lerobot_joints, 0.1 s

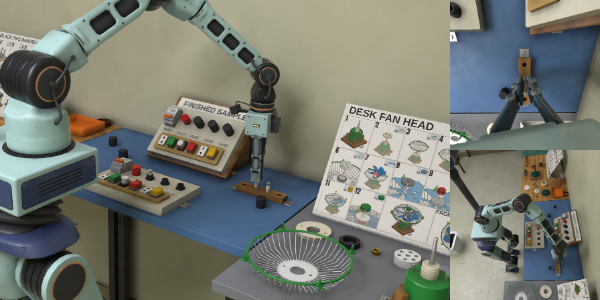R joints 6 57 -30 82 33 50 29, 556 -245 59, 0 0 -100, 97 26 0, 9. Torso joints 400. Base. Camera -805 -987 704, 79 50 -35, 54 -84 5
{"j1.pos": 6.2, "j2.pos": 57.3, "j3.pos": -29.6, "j4.pos": 81.9, "j5.pos": 33.3, "j6.pos": 49.5, "j7.pos": 28.8, "grip.pos": 6, "t1.pos": 400.1, "forward.pos": 0.0, "left.pos": 0.0, "turn_left.pos": 0.0}

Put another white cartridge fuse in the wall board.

{"j1.pos": 5.0, "j2.pos": 53.2, "j3.pos": -29.8, "j4.pos": 84.8, "j5.pos": 31.2, "j6.pos": 50.3, "j7.pos": 26.1, "grip.pos": 0, "t1.pos": 400.2, "forward.pos": 0.0, "left.pos": 0.0, "turn_left.pos": 0.0}
